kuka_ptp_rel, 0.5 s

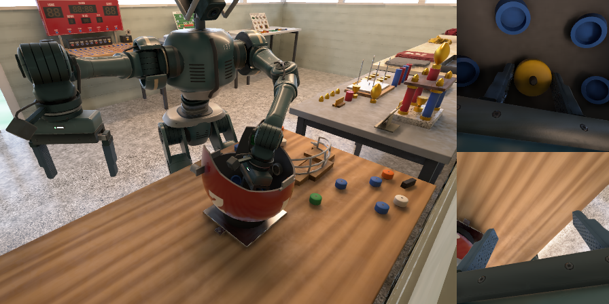R joints 105 61 -92 68 -88 103 -148, 503 -474 259, -1 -1 -100, -42 -91 1, 110. L joints 87 -10 -111 42 -63 65 -59, 540 -104 51, -6 -26 -96, -97 24 0, 54. Torso joints 320. Base. Camera 1020 -420 556, -75 41 -51, 48 88 0

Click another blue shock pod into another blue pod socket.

L: PTP_REL {A1 3.15, A2 1.45, A3 1.52, A4 2.46, A5 0.96, A6 1.79, A7 2.01}
